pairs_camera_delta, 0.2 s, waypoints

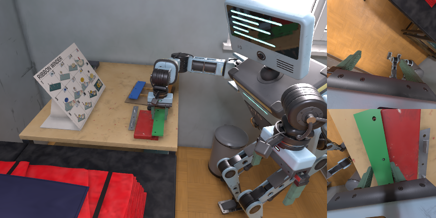R -19 37 1120, -5 83 55, -100 -7 2, 49. L 259 168 565, -4 83 56, -29 -54 79, 110. Base. Camera 698, 4 -83 -56

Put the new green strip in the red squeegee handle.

R: position x=+0 y=+3 z=+2 rotation rx=+0.0 ry=+0.0 rz=+0.0 grip=-10 | base forward=+0 left=+0 turn_left=+0.0
